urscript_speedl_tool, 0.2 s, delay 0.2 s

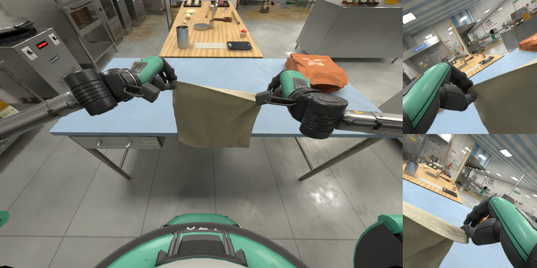R 228 271 372, 0 80 60, 24 -58 78, 0, tips 16 46 122, 21 57 125, 4 55 124, -13 52 122, -28 54 109. L -91 242 374, 34 80 49, -20 57 -80, 0, tips 17 -43 123, 21 -55 125, 4 -50 126, -13 -47 122, -28 -50 109. Base. Head 0 48. Camera 1323, 0 80 60, 100 0 0

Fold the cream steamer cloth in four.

speedl(in_tool([0.018, 0.077, 0.086, 0.00, 0.00, 0.00]), a=5) # right
rq_move(255) # right
set_thumb([0.000, 0.000, 0.000]) # right
set_index([0.000, 0.000, 0.000]) # right
set_middle([0.000, 0.000, 0.000]) # right
set_ring([0.000, 0.000, 0.000]) # right
set_little([0.000, 0.000, 0.000]) # right
speedl(in_tool([-0.046, -0.079, 0.077, 0.00, 0.00, 0.00]), a=5) # left
rq_move(255) # left
set_thumb([0.000, 0.000, 0.000]) # left
set_index([0.000, 0.000, 0.000]) # left
set_middle([0.000, 0.000, 0.000]) # left
set_ring([0.000, 0.000, 0.000]) # left
set_little([0.000, 0.000, 0.000]) # left
set_base([0.000, 0.000, 0.00])
set_head([0.00, 0.00])
